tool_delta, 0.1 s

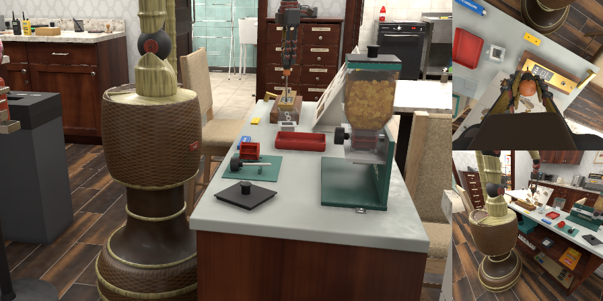R 226 237 1725, 0 100 0, -31 0 95, 31. Base. Camera 1241, 0 33 94, 100 0 0

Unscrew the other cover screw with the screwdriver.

R500501506500500500470
